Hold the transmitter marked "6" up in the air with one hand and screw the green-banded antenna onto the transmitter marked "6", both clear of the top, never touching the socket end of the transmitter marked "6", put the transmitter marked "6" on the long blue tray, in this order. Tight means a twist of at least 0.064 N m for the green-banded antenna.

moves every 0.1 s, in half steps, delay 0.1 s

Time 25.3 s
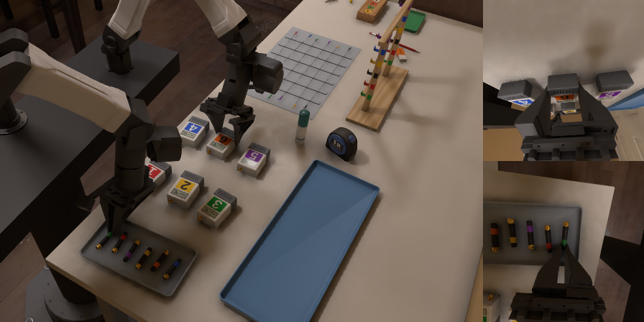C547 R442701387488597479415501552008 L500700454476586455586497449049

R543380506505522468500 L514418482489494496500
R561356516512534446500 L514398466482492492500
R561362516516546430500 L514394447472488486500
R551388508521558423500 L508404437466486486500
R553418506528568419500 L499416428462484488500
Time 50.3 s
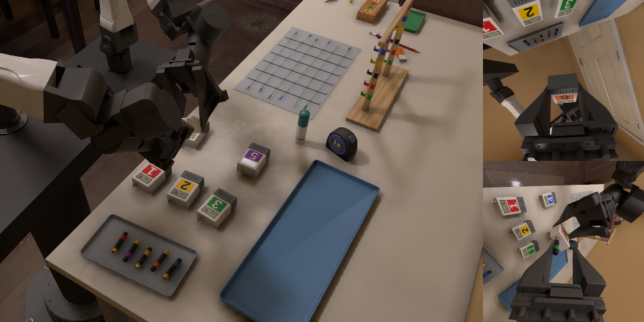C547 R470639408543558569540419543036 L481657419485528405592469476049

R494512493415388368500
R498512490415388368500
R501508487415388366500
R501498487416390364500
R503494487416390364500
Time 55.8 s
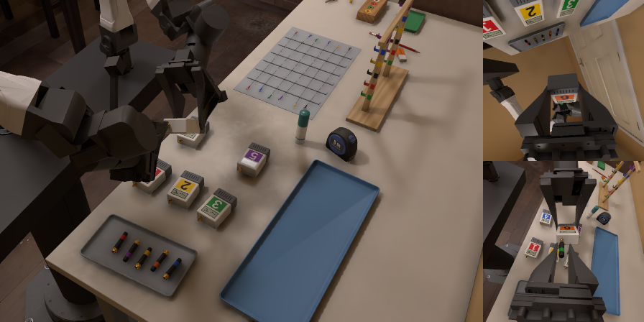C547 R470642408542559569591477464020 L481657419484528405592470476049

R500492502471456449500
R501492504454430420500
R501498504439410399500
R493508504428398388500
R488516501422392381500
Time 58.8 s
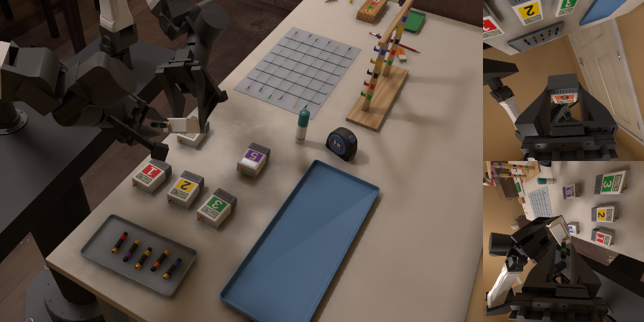C547 R470642407541559569453579461026 L481657418484528405592469476049

R497480497
R495472495501498496490
hold
R495472497504502499497
R497482497516522523500
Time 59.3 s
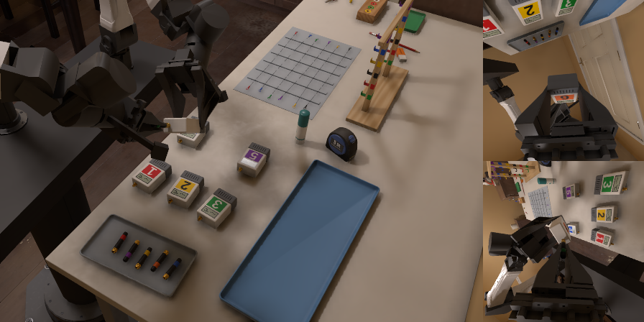C547 R470642407541559569453579460009 L481657418484528405592469476049

R500492498529544551500
R499494496546570580500
R501496496559588601500
R499498496569600615500
R498496499574606622500
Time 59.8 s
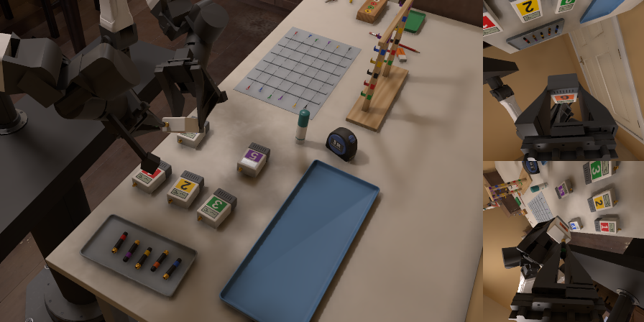C547 R470642407540560569428567484008 L481656418484527405592469475049

R496496501577610626500
R496496501578612627500
R496494501578614629500
R496492501578612629500
R502488501580612627500
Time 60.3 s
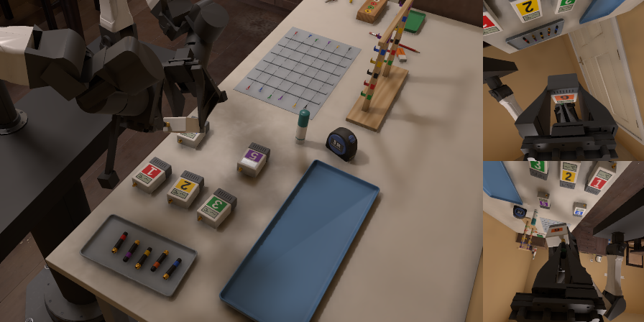C547 R470642407540559569413501549008 L481656418484527405592470476049

R507486503579612625500
R505494503580612629500
R502500501581612633500
R500496502581612633500
R500490502582612630500
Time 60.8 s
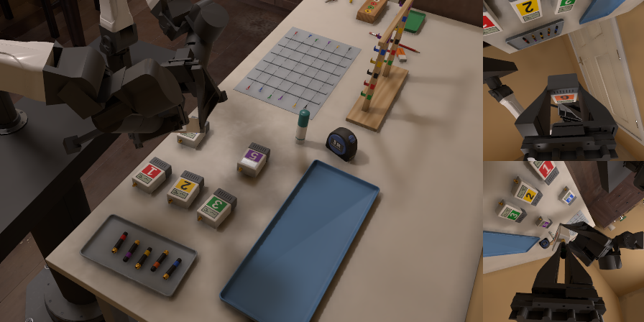C547 R469642407542559569478433571008 L481656418484527405592470476049

R500488502582610630500
R502486500582610629500
R502482500579608625500
R503482497576604620500
R504484499567596609500
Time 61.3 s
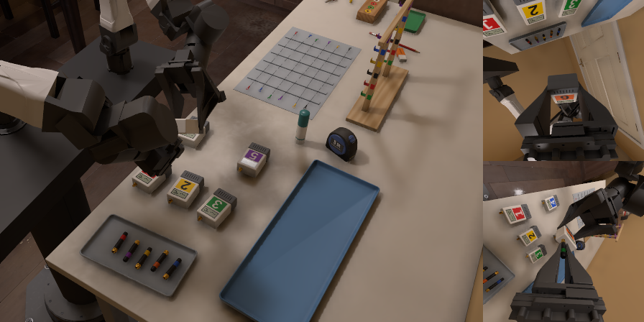C547 R469642407542559569565427523008 L480657419484528405593472476049

R506488501558586597500
R506490501544564572500
R506492501528544547500
hold
R506492499507516513511
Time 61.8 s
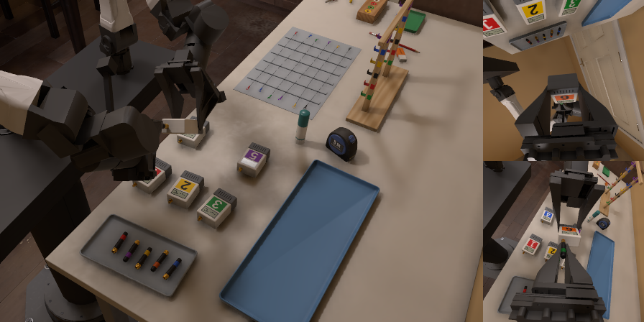C547 R469642408541560569591472471008 L480657419484528405593471475049

hold
hold
R502492500500504498500
R500492500498500492516
R501490498485480473500
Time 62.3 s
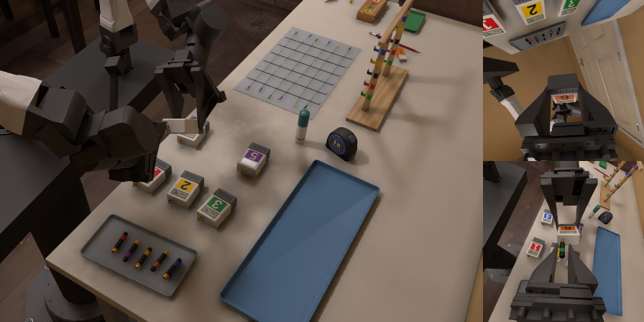C547 R470642408541560569591479464019 L480657419484528405592471476049

R501488496471456447500
R500490498454430418500
R501494504441410397500
R496508501429398385500
R490518500424392380500
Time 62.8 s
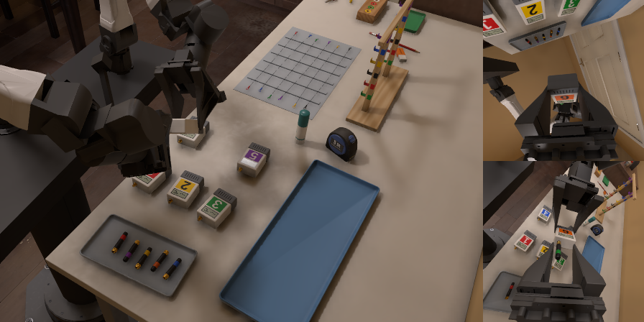C547 R471639408543559569586451489035 L480657419484528405592471476049

R489520496419388377500
R492518494418388373500
R491510496418388370500
R492506494417388368500
R496512491417388368500
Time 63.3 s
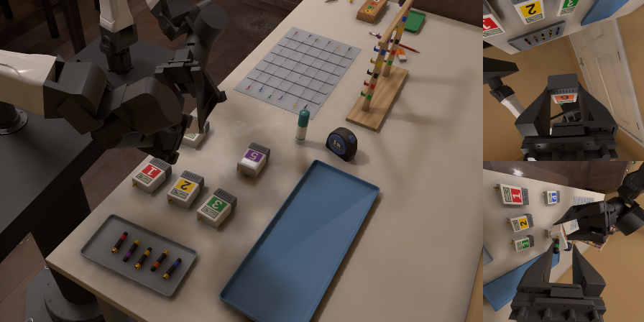C547 R469639408542558569524419554035 L481657418484528405592470476049

R499514488417388368500
R503506487417388366500
R503496487416388364500
R503492487418388363500
R505494488418388363500
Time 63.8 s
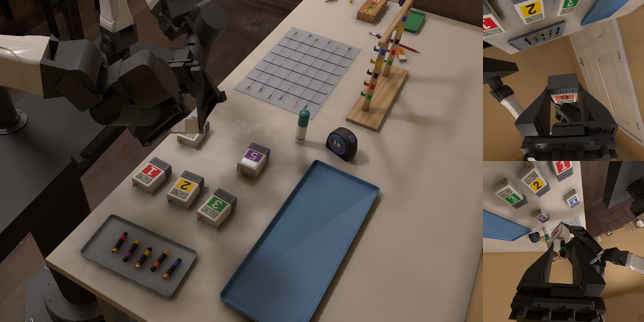C547 R469642408541559570437463568035 L480657418484528405592470476049

R512492489418388361500
R516490490418388361490
R517486492423394366500
R519480493428398371500
R519476495437408383500
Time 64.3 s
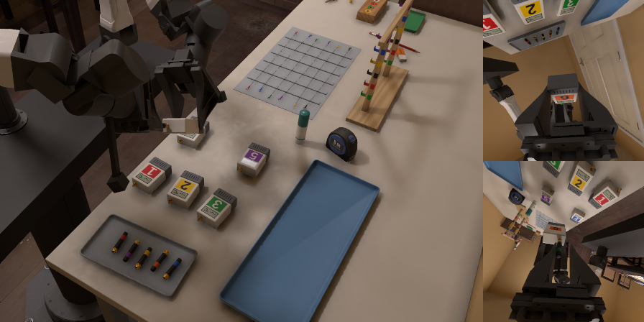C547 R467643407540560569410541516025 L480657418484528405592470476049

R516474500447420398500
R515474503461440423500
R511476504475460446500
hold
hold
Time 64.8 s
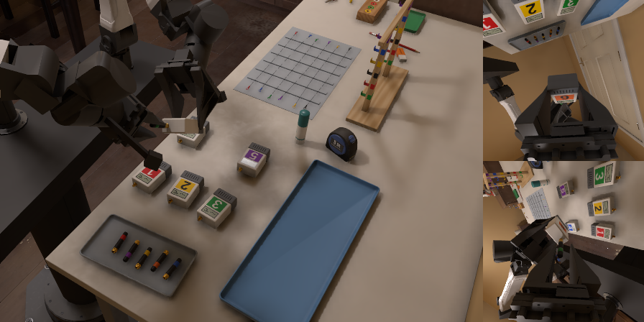C547 R469643406540560569444576466025 L480657418484528405592470475049

hold
hold
hold
hold
R493488497501498496492
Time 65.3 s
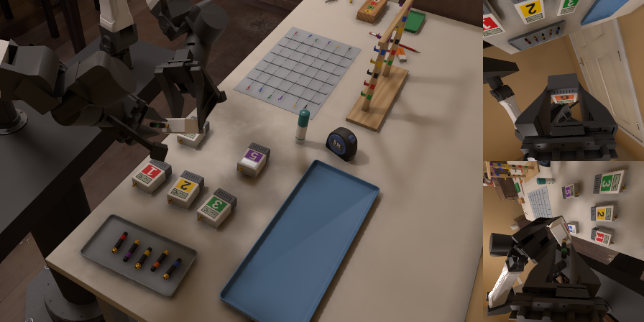C547 R470642407541560569452578461025 L480657418484528405592470475049

R489486496502498500483
R487486497
R489486498505500503497
R494490499514520525500
R498494500529544553500
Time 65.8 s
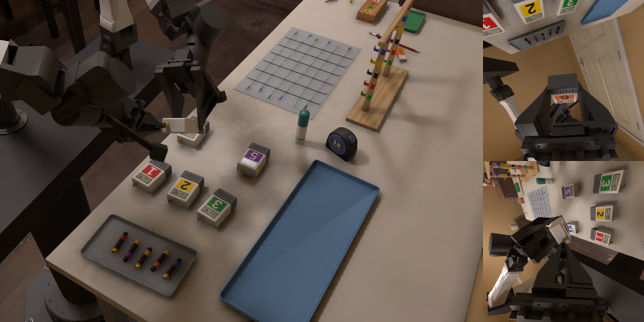C547 R470642407541560569451578461008 L480657418484528405592470475049

R498496499546570582500
R501496496559588603500
R499496496569600615500
R496496499572606623500
R494494501575610626500
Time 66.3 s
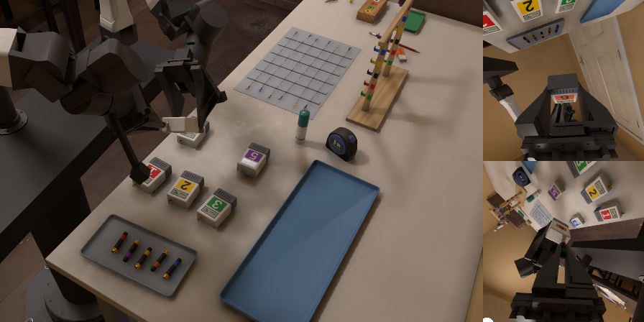C547 R470642406539560569414551504008 L481656418484527405592470476049

R494494501576612630500
R494492501576614630500
R496492501576614630500
R500490502578614627500
R504490501578612627500
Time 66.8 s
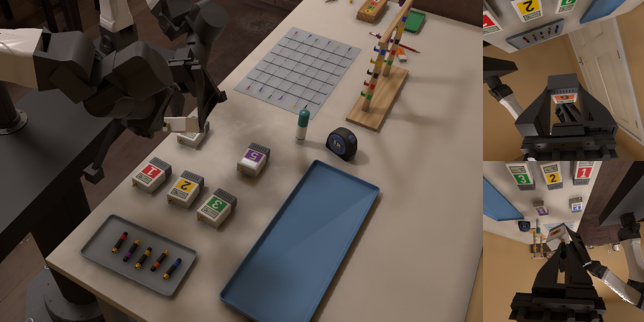C547 R469642407540560570426476563009 L481656418484527405592470476049

R502496501578614629500
R500500502579614633500
R498496500579612633500
R498488500581612631500
R498488499581612631500
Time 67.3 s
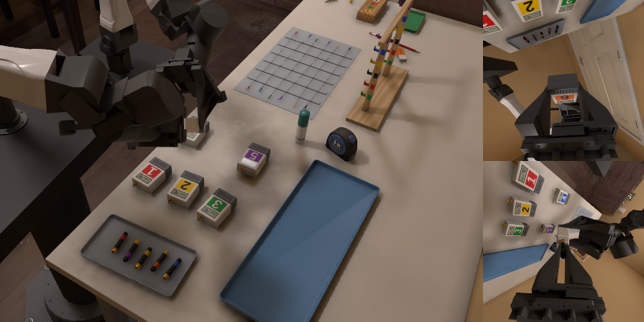C547 R469642407541559569507422562009 L481656418484527405592470476049

R500486498579612631500
R501484498576610628500
R503482497572606623500
R506486499566598612500
R506492501556586598500
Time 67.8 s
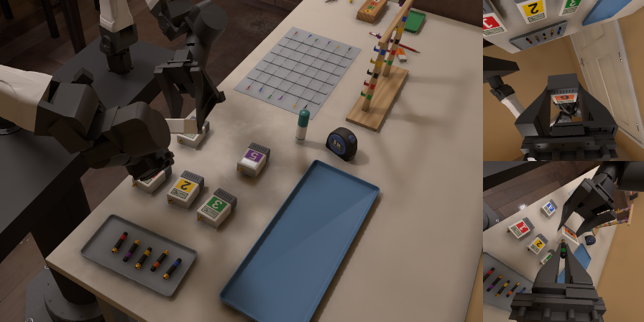C547 R468642407541559569581441502008 L480657418483528405593472475049

R506494501542564574500
R506494499528544549500
hold
R503496497507516513512
hold
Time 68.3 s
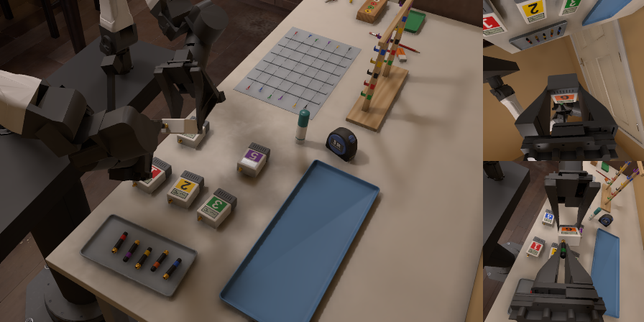C547 R469641408540560570592478467011 L480657418484528405593471475049

R501494498
hold
R500492498497500495515
R501490496486480475500
R501490496471458449500
